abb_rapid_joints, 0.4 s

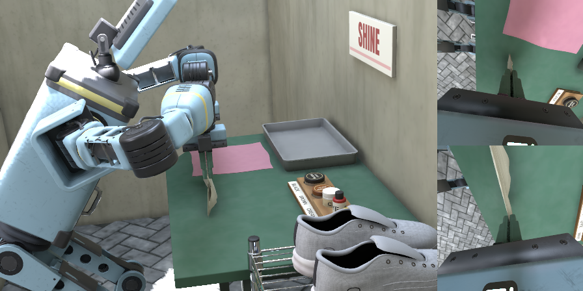R joints 145 63 -95 133 -74 92 -18, 380 -252 123, 2 1 -100, 100 -3 2, 2. L joints 135 10 -85 108 102 -93 7, 390 -25 125, 0 -1 -100, 100 -3 0, 2. Torso joints 306. Base. Camera 278 -1683 694, 9 94 -33, 99 -12 -8
T_ROB_R: MoveAbsJ [145.1,62.7,-95.1,133.2,-73.9,92.5,-17.6], vmax, fine, tool0;
T_ROB_R: g_MoveTo 2.4;
T_ROB_L: MoveAbsJ [134.6,10.4,-84.5,108.1,102.5,-93.4,6.9], vmax, fine, tool0;
T_ROB_L: g_MoveTo 2.4;
Set_torso [306.1];
Set_base [0.0,0.0,0.0];

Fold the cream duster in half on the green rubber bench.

T_ROB_R: MoveAbsJ [140.6,60.9,-96.7,128.6,-78.8,90.9,-20.8], vmax, fine, tool0;
T_ROB_R: g_MoveTo 0.0;
T_ROB_L: MoveAbsJ [131.7,10.3,-86.8,103.9,99.0,-92.8,2.4], vmax, fine, tool0;
T_ROB_L: g_MoveTo 0.0;
